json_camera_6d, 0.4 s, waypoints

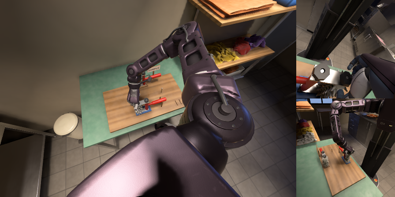R -64 32 628, 0 47 88, -11 88 -47, 34, tips 13 8 92, 13 71 93, 6 37 62, -8 34 55, -18 33 49. Base. Head -39 62. Camera 712, 0 -47 -88
{"arm": {"position": [-0.064, 0.032, 0.628], "rotation": [0.994, 0.093, -0.053, -0.107, 0.876, -0.469], "gripper": 0.034, "thumb": [0.013, 0.008, 0.092], "index": [0.013, 0.071, 0.093], "middle": [0.006, 0.037, 0.062], "ring": [-0.008, 0.034, 0.055], "little": [-0.018, 0.033, 0.049]}, "base": [0.000, 0.000, 0.000], "head": [-0.688, 1.075]}

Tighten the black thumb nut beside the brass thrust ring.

{"arm": {"position": [-0.063, 0.030, 0.624], "rotation": [0.994, 0.093, -0.052, -0.106, 0.877, -0.469], "gripper": 0.034, "thumb": [0.013, 0.007, 0.092], "index": [0.013, 0.071, 0.092], "middle": [0.006, 0.037, 0.062], "ring": [-0.008, 0.034, 0.055], "little": [-0.018, 0.033, 0.050]}, "base": [0.000, 0.000, 0.000], "head": [-0.688, 1.075]}
